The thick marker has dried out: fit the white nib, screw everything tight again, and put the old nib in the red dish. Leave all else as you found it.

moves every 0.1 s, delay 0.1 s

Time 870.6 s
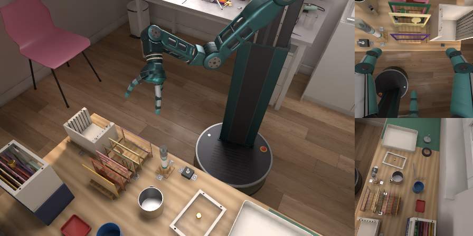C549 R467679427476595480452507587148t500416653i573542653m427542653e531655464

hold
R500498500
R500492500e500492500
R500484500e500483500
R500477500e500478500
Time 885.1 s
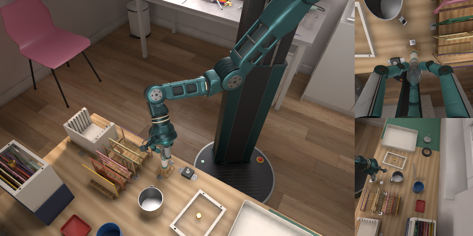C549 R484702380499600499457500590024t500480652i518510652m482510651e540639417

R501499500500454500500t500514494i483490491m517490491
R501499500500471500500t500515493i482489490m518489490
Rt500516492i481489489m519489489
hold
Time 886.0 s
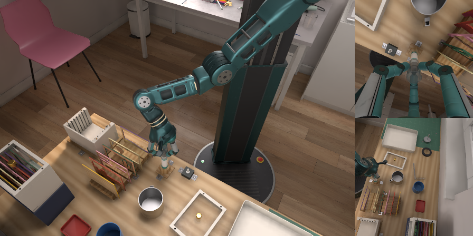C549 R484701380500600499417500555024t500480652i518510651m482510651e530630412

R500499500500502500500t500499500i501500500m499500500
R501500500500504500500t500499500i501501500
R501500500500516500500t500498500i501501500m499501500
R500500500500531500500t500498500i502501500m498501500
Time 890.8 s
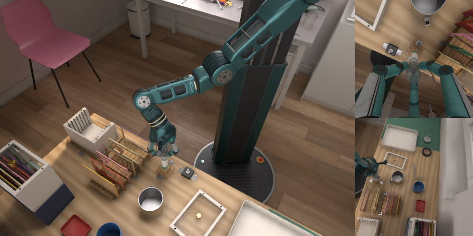C549 R484701380500600500417500556027t500478652i519511652m482511651e530629412

R500500500500524500500t500498500i502501500m498501500
R500500500500537500500
R501500501500545500500t500499500
R501500501500548500500t500499500i502501500m498501500
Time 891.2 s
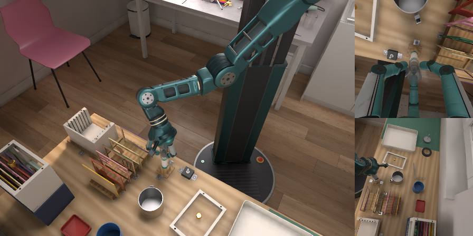C549 R484701380500600500440500580031t500475652i521512652m480512651e535635415

R501500500500549500500t500498500
R501500499500550500500m498501501
R501500499500550500500i501501501m498501501
R500500500500549500500
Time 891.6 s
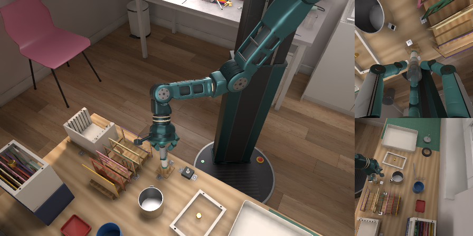C549 R484701380501600500509500600035t500474652i522513652m478513652e547644419

R500500500500549501500
R500500500500539501500t500499501
R501500499500519501500
R501500499500505500500
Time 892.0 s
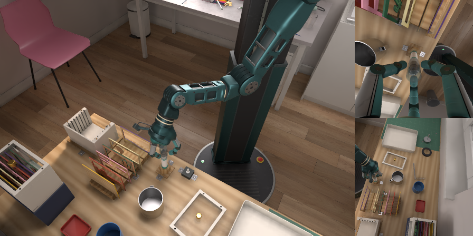C549 R484701380500600500570500572037t500473652i523513653m477513652e556648419

hold
hold
R500500500500499500500t500506500i495497500m504498500
R500500500500498500500
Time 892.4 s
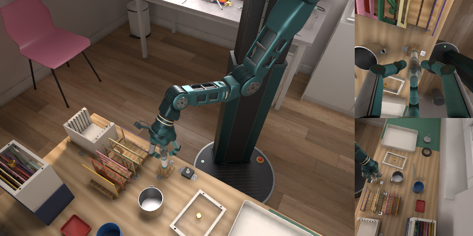C549 R484701380500600500573500569037t500472653i523513653m477513652e557648419

Rt500506500m504498500
R500500500500499500500t500503499i496498498m503498499
R501500500500499500500t500508497i489494495m509495496
R501500500500496500500i490494495
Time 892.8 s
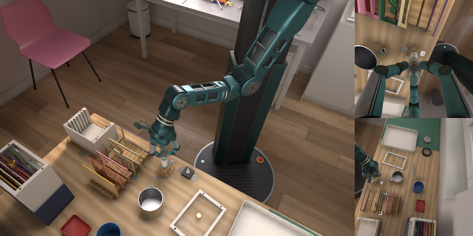C549 R484701380500600500571500570028t500478653i519511653m481511652e556648419

R500500500500483500500t500507497
R500500501500469500500t500508496i490494495m508495496
R500500501500459500500t500509496i489493495m509495496
R500500500500453500500t500510496i487493494m510494495
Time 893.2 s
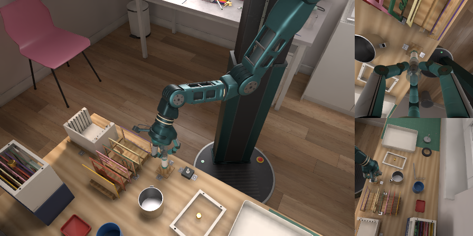C549 R484701380500600500552500585025t500479652i518511652m482510651e554647419

R499499500500451500500t500512495i484491492m514492493
R499499500500451500500t500514494i482489490m516491492
R499500500500451500500
R500499500500450500500m514492492
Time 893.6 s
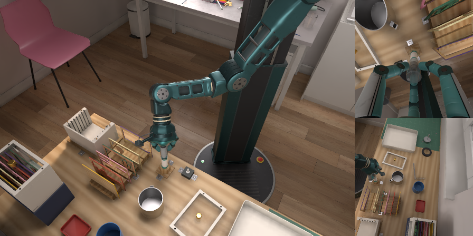C549 R484701380500600500483500599024t500479652i518510652m483510651e544641418

R500499500499450500500i483490491
R500499499499454500500
R500499499500471500500t500513494i484490491m513492493
hold
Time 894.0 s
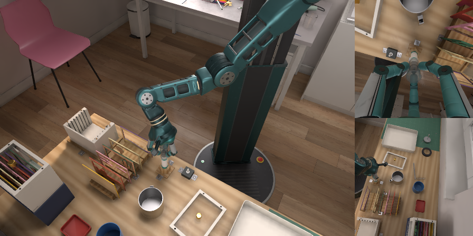C549 R484701380499600499422500563024t500479652i518510652m483510651e532631413

Rt500511495i486491493m510494495
Rt500509496i489493494m508495496
Rt500507497i491494496m506496497
Rt500502499i497498499m503499499
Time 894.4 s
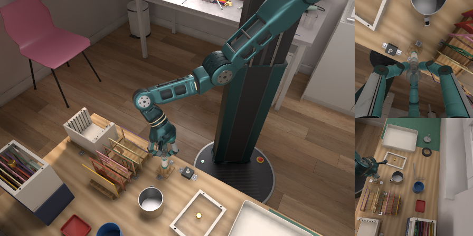C549 R484701380500600499417500555024t500479652i518510652m483510651e530630412

R500499500500501500500t500499500i501500500m501500500
Rt500499500m499500500
R500500500500504500500t500499500i501501500m499501500
R500500500500517500500t500498500i502501500m498501500
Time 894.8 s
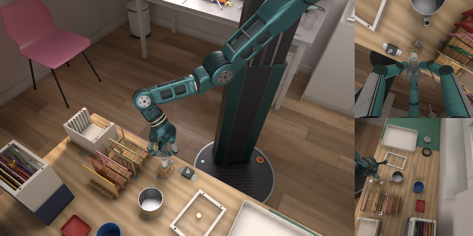C549 R484701380500600499418500557028t500477652i520511653m481511652e530630412

R500500500500531500500t500497500i503502500m497502500
R501500501500541500500
R501500501500547500500t500498500
R501500501500549500500
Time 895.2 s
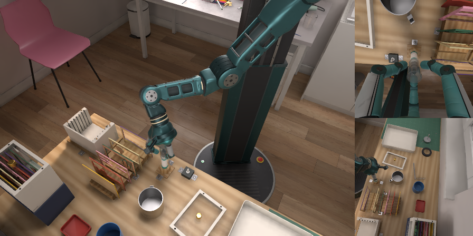C549 R483701380500600500454500589034t500474652i522513653m479512652e537636415

R501500500499550500500t500499500m498501501
R501501499499550500500t500499500
R501501500500549500500i501500500
R500500500500549500500
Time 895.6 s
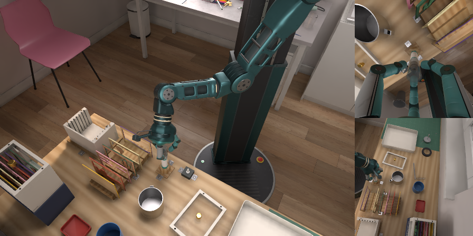C549 R484701380500600500527500596036t500473652i523513653m477513652e549645419

R500500499500547500500
R501500499500529500500
R501500499500510500500
hold
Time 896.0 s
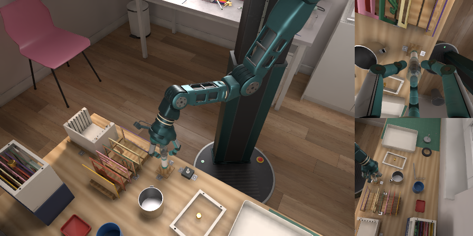C549 R484701380500600500572500569037t500473652i523514653m477513652e556648419

hold
Rt500503500i497498500m502499500
R500500500500499500500t500505500i495497500m504498500
R500500500500498500500t500505500
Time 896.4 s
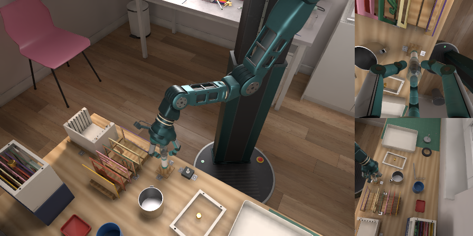C549 R484701380500600500572500569035t500474652i522513653m477513652e556648419

Rt500504500i496498500m504498500
R500500501500499500500t500508497i490494495m510494496
R500500501500496500500t500514494i481489490m517490491
R501500500500483500500t500512495i485491492m514492493
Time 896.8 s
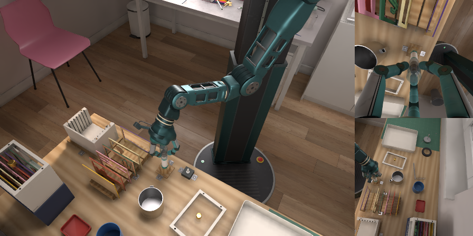C549 R484701380500600500570500571026t500479652i518511652m482510652e556648419

R501499500500470500500t500511495
R500499500500459500500t500510496i487493494m512493494
R499500500500453500500t500511495i486492493
R499500500500451500500i485491492m514492493
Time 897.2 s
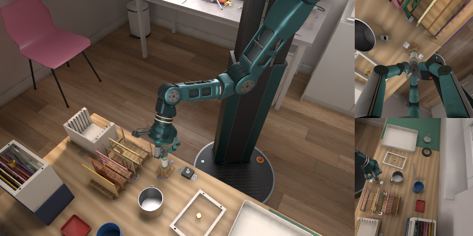C549 R484701380500600500529500596024t500479652i518510652m482510652e552646419

R500499500499451500500t500512494i484491491m515491492
R500499500499451500500m514492492
R499499500500450500500i485491492
R500499500500450500500m515491492
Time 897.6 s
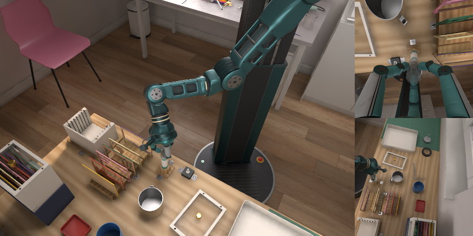C549 R484701380500600500457500590024t500479652i518510652m483510651e540639417

R500499499500454500500t500514494i482490490m516490491
R500499499500471500500t500515493i481489489m517490490
hold
Rt500513494i484490491m514491492
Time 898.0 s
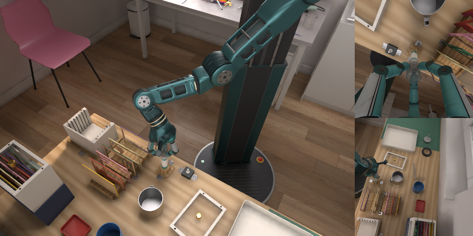C549 R484701380500600499417500555024t500479652i517510652m483510651e530630412

R501499500t500510496i487492494m511493495
hold
Ri487492493m511493494
Rt500508497i490494495m509494496
Rt500503499i497498499m503498499
R500499500500501500500t500499500i501500500m499500500
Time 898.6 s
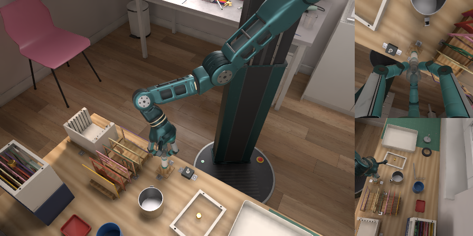C549 R484701380500600500417500556024t500479652i518510652m482510652e530630412

Rt500499500i501501500
R500500500500504500500t500498500i501501500m499501500
R500500500500517500500t500498500i502501500m498501500
R500500501500531500500t500497500i503502500m497502500
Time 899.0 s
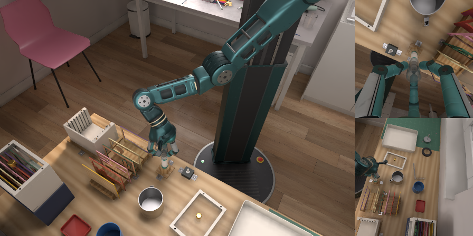C549 R484701380500600500418500558029t500477652i520511653m481511652e530630412

R501500501500541500500
R501500501500547500500
R501500500500549500500t500499500i502501500m498501500
R501500500500550500500t500499500
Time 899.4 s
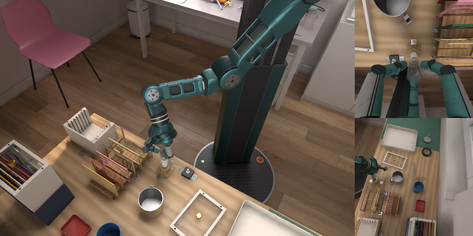C549 R484701380500600500463500593035t500474652i522513653m478513652e540639417

R500501500500550500500
R500501500500549500500t500499500
R501500500500550500500
R501500499500546501500
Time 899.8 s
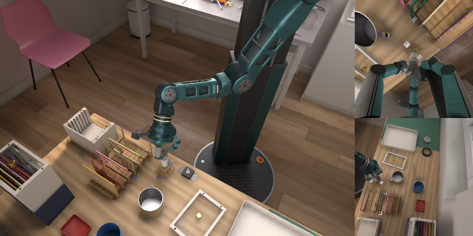C549 R483701380501600500536499593037t500473652i524514653m477513652e551646419

R501500499499529501500
hold
R500500500
hold
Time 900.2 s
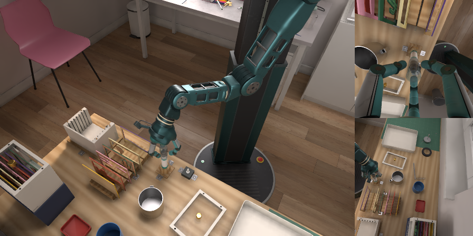C549 R484701380500600499573501569038t500473652i524514653m477513652e557648419

Rt500503500i497498500m502499500
Rt500505500i495497500m504498500
R501500500501499500500t500505500
Rt500505500i496498500m504498500
